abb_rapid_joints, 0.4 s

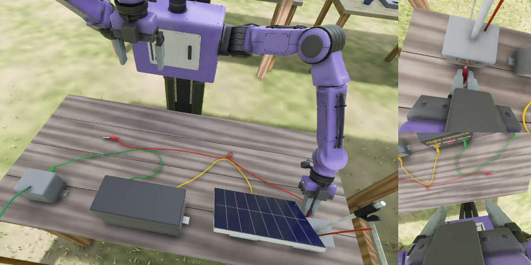R joints 142 25 81 99 98 119 -147, 355 -31 422, 0 0 -100, 0 -100 0, 94. L joints 132 39 -21 86 58 -21 -87, 545 560 55, 54 0 -84, 1 -100 0, 12. Torso joints 740. Base. Camera 823 177 772, -60 -4 -80, -16 99 6
T_ROB_R: MoveAbsJ [142.2,24.9,80.8,99.1,98.2,118.9,-147.0], vmax, fine, tool0;
T_ROB_R: g_MoveTo 94.0;
T_ROB_L: MoveAbsJ [132.3,39.0,-20.6,86.4,57.9,-21.1,-86.8], vmax, fine, tool0;
T_ROB_L: g_MoveTo 12.2;
Set_torso [740.4];
Set_base [0.0,0.0,0.0];

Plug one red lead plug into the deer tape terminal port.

T_ROB_R: MoveAbsJ [141.9,24.6,80.5,98.5,98.1,118.9,-147.5], vmax, fine, tool0;
T_ROB_L: MoveAbsJ [126.5,36.2,-18.3,79.9,58.1,-23.8,-81.0], vmax, fine, tool0;
T_ROB_L: g_MoveTo 0.4;
Set_base [-0.2,0.0,0.1];
